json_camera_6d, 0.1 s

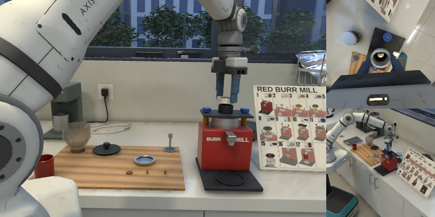R 196 -35 736, -1 98 21, 41 20 -89, 56. Base. Camera 1158, 2 -98 -21
{"arm": {"position": [0.196, -0.035, 0.736], "rotation": [0.910, -0.080, 0.406, 0.414, 0.199, -0.888], "gripper": 0.056}, "base": [0.000, 0.000, 0.000]}

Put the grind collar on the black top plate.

{"arm": {"position": [0.197, -0.025, 0.738], "rotation": [0.911, -0.079, 0.406, 0.413, 0.199, -0.889], "gripper": 0.046}, "base": [0.000, 0.000, 0.001]}
